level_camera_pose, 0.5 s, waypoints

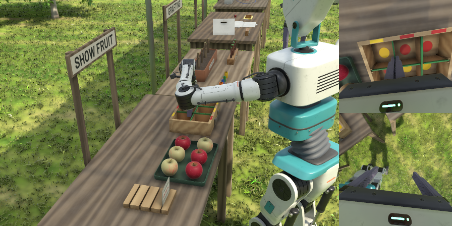R 624 599 1928, 0 100 0, 82 0 57, 128. L 63 868 1709, 0 100 0, 29 0 96, 3. Base. Camera 926, -2 45 89, 100 4 0
R656650732500600500582500557128 L516717677500600500529500596003 B500500500

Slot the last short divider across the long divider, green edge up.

L516718677500600500529500596028
